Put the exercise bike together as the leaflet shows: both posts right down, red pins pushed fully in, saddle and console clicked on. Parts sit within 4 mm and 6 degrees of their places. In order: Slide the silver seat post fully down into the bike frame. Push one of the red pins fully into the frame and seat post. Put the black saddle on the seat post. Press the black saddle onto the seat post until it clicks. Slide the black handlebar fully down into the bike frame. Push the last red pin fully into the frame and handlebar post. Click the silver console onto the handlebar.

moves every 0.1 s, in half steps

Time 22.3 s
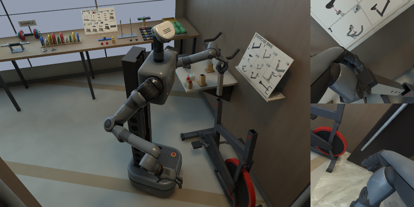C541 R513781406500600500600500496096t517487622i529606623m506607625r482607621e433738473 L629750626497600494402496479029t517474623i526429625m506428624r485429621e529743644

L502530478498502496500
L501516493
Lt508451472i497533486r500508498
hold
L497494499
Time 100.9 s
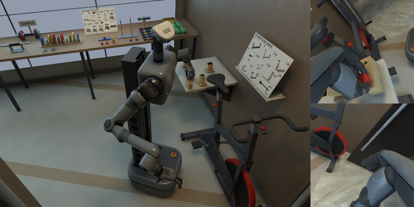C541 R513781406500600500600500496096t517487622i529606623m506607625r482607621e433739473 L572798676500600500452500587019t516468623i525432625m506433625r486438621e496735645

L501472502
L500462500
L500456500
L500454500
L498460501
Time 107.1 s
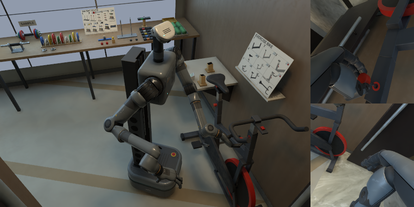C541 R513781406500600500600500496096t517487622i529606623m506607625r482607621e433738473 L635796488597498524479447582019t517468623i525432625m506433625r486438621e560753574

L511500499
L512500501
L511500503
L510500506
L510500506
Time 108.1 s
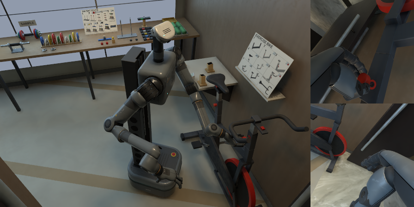C541 R513781406500600500600500496096t517487622i529606623m506607625r482607621e433738473 L641796490597498524479447582019t516468623i525432625m506433625r486438621e562752573

L511500503
L513500502t503482494
L513500502
L511500503
L511500503
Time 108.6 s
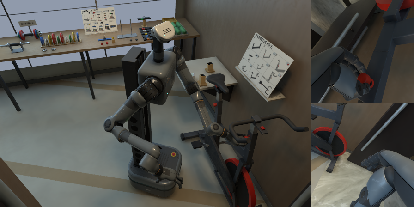C541 R513781406500600500600500496096t517487622i529606623m506607625r482607621e433738473 L645796490597498524479447582019t517468623i525432625m506433625r486438621e563751573

L511500503
L511500503
L511500503
L511500503
L511500503
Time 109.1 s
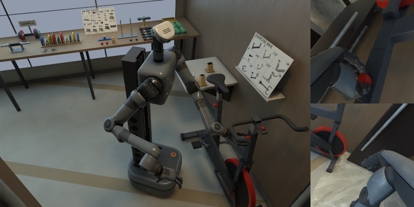C541 R513781406500600500600500496096t517487622i529606623m506607625r482607621e433738473 L647796491597498524479447582019t517468623i525432625m506434625r486438621e564750573

L513500502
L515500503
L519502506
L503502501
hold
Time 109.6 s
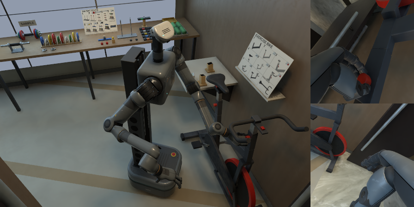C541 R512781406500600500600500496096t517487622i529606623m506607625r482607621e433738473 L648796491597498524479447582019t517469623i525433624m506435624r486438621e565750573

hold
hold
L503500501t504480494i499511497m500506498
hold
L504500503t502488497i499507499m500503499
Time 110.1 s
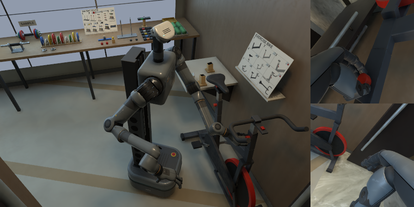C541 R513781406500600500600500496096t517487622i529606623m506607625r482607621e433738473 L648796491597498524479447582019t517470623i525433624m506435624r486438621e565750573

Lt500498500i500501500m500501500
L506500503t499501500i500499500m500499500r500499500
Lt500501500m500499500r500498500
Lt500502500i500498500m500498500r500497500
Lt500502500i500498500m500497500r500497500
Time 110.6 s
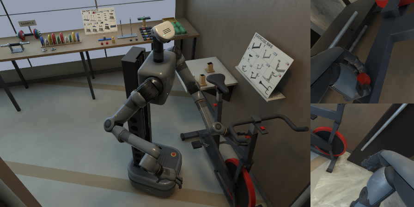C541 R513781406500600500600500496096t517487622i529606623m506607625r482607621e433738473 L649796491597498524479447582024t517472624i526431625m506433624r486437621e565750573

Lt500509500i501492500m500492500r499490500
L497500499t500514500i501488500m500486500r499487500
L489500497t500518500i502484500m500483500r498481500
L471500493t500519500i502483500m500483500r498480500
L453500493500498500500t500519500i502482500m500483500r498480500
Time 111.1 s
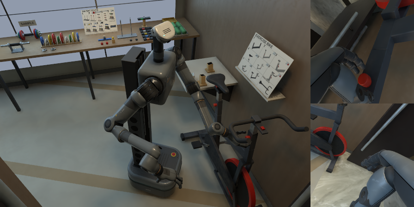C541 R513781406500600500600500496096t517487622i529606623m506607625r482607621e433738473 L646796491597498524479447582060t516490624i527414625m506414624r484416621e564751573

L439502496496492500500i501489500m500489500
L434506508488484502500
L441508524475470504500
L447508541467460506500
L451508553464456505500
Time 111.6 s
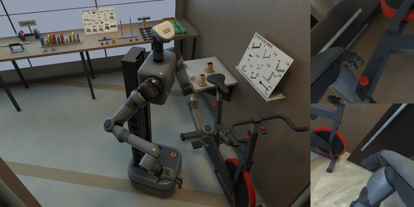C541 R513781406500600500600500496096t517487622i529606623m506607625r482607621e433738473 L629798496590507543463461584084t516504624i528403625m506403624r483403621e554756574

L456508562464456505500
L457506568463456503500
L458506574465456503500
L460504582466456500500
L462502588466456500500
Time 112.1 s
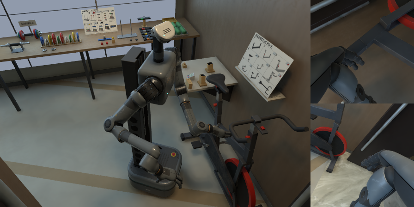C541 R513781406500600500600500496096t517487622i529606623m506607625r482607621e433738473 L616800517565530570431486571084t516504624i528403625m506403624r483403621e542761581

L463502594463456499500
L464500598465456498500
L465498605467456497500
L465496609466456495500
L467496614465456494500e451498566
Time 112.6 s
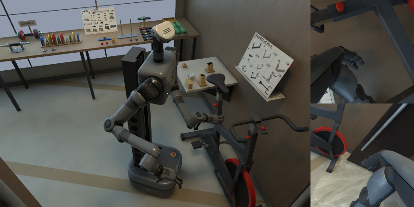C541 R513781406500600500600500496096t517487622i529606623m506607625r482607621e433738473 L605801545535555576407507537084t516504624i528403625m506403624r483403621e527764596

L469494621467456493500e454492572
L470492627467454493500e444486570
L471490630468454490500
L472490632469456489500
L473488634469458489500
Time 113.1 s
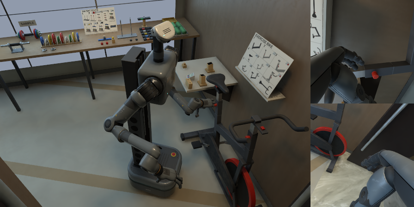C541 R513781406500600500600500496096t517487622i529606623m506607625r482607621e433738473 L596799579510577563402520491084t516504624i528403625m506403624r483403621e510759615

L474488636472458490500
L477488636474458489500
L478486634475460486500e435456539
L480484635475460486500e438454533
L481484636475460486500e443456521
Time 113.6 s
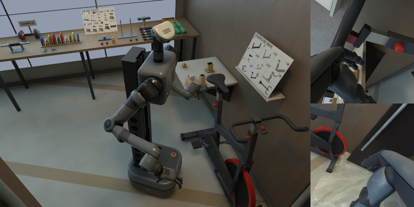C541 R513781406500600500600500496096t517487622i529606623m506607625r482607621e433739473 L589796616499591541417522449084t516504624i528403625m506403624r483403621e491747627

L483484635477462487500e449462511
L484484637479462486500e460470505
L486486636479460486500e470478500
L486486636481460485500e484486499
L489486634481462485500e495496503
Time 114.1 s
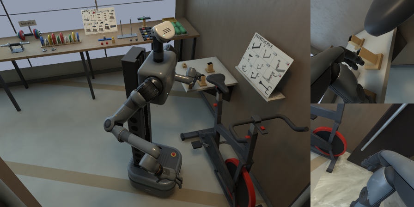C541 R513781406500600500600500496096t517487622i529606623m506607625r482607621e433738473 L585791652500598520445516418084t516504624i528403625m506403624r483403621e481740629

L490488636481462485500e508504507
L492492635481460485500e520508512
L495498627481460485500e531512515
L498504616483462484500e538514516
L502510594486466487500
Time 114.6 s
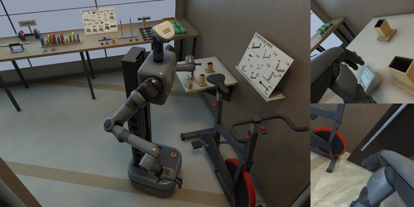C541 R513781406500600500600500496096t517487622i529606623m506607625r482607621e433738473 L583789687511599502481504402084t516504624i528403625m506403624r483403621e487741632

L501518567488474490500
L503528539492484493500
L504526520496492497500
L502514508500496500500
hold
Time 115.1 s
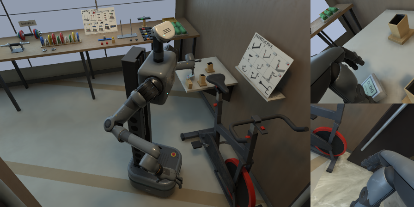C541 R513781406500600500600500496096t517487622i529606623m506607625r482607621e433738473 L584794698516599497495497400084t516504624i528403625m506403624r483403621e493744633

hold
hold
L503514496
L504532495
L504544495500502500500
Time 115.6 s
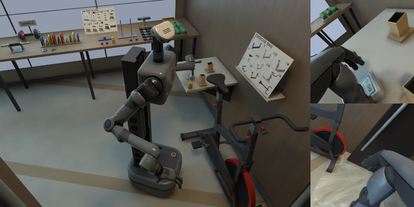C541 R513781406500600500600500496096t517487622i529606623m506607625r482607621e433738473 L584798698516599497495498400084t516504624i528403625m506403624r483403621e494746632

L504548495
L505544497e509508495
L504538498e508506498
L503528501
L502520499
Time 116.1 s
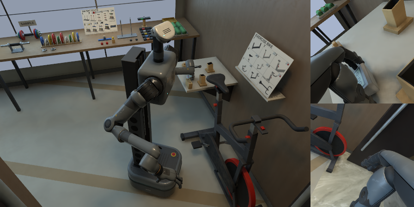C541 R513781406500600500600500496096t517487622i529606623m506607625r482607621e433739473 L585809697516599497494498400084t516504624i528403625m506403624r483403621e497748631

hold
L500502500
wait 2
Lt500499500i500502500m500503500r500502500
Lt500496500i500504500m500505500r500504500
Lm500505500
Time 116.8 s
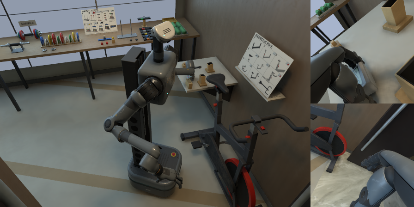C541 R513781406500600500600500496096t517487622i529606623m506607625r482607621e433739473 L585810697516599497495498400080t517502624i528405625m506406624r483405621e497748631

Lt500497500i500504500m500505500r500504500
Lt500497500i500503500m500505500r500504500
Lt500497500i500504500m500505500r500504500
Lt500497500i500504500m500505500r500504500
Lt500497500i500504500m500505500r500505500
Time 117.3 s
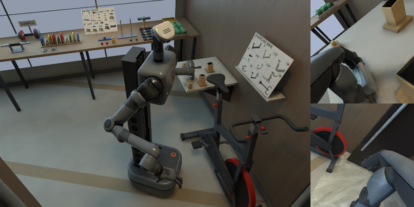C541 R513781406500600500600500496096t517487622i529606623m506607625r482607621e433739473 L585810697516599497494498400069t517497624i527411625m506413624r484411621e497748631

Lt500497500i500504500m500505500
Li500504500m500505500r500505500
Lt500497500i500504500m500505500r500505500
Lt500497500i500504500m500505500r500505500
Li500504500m500505500r500505500
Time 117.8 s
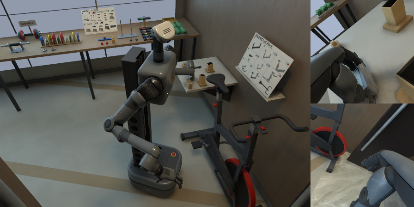C541 R513781406500600500600500496096t517487622i529606623m506607625r482607621e433739473 L585810697516599497494498400058t517493624i527417625m506420625r484418621e497748631

Lt500497500i500504500m500505500r500505500
Lt500497500i500505500m500505500r500505500
Lt500501500i500505500m500500499r500505500
Li500505500m500499500r500505500
Li499506500r500502500
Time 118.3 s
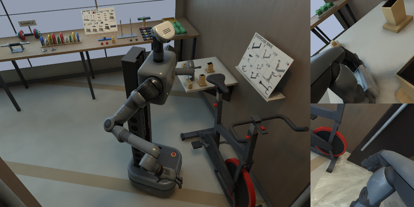C541 R513781406500600500600500496096t517487622i529606623m506607625r482607621e433739473 L585810697516599497494498400053t517493624i526423625m506423624r485425621e497748631

Li499506500r500500499
Li500501500r500501500
Lt501477498i499511497m500506498r500503499
Lt503455490i498522493m500513496r500505499
Lt506442480i497531489m500517495r501508498
